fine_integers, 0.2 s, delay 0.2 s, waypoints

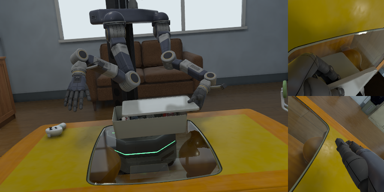R 257 -589 609, 0 0 -100, 71 -71 0, 30, tips 56 104 74, 27 144 97, 5 154 102, -17 145 97, -40 123 85. L 555 -194 563, -4 -98 19, -4 20 98, 0, tips 16 -41 124, 22 -52 125, 6 -53 125, -12 -51 121, -27 -50 109. Camera 1163 -1140 905, -67 70 -25, 73 68 -7
25720,-58923,60941,-29002,-12005,-44,2983,5571,10374,7424,2711,14360,9653,459,15354,10170,-1736,14454,9710,-4012,12299,8527,55510,-19396,56327,13745,-579,34,0,1637,-4050,12401,2152,-5242,12483,580,-5251,12480,-1211,-5123,12143,-2722,-4973,10863

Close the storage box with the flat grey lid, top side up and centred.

25715,-58923,60947,-29003,-12004,-47,2895,5530,10404,7348,2715,14349,9666,446,15284,10227,-1740,14456,9706,-4003,12331,8498,55402,-19346,55230,13797,-654,102,53,2091,-7916,10186,1882,-3267,11472,497,-4221,11922,-1111,-4420,11803,-2724,-4957,10857
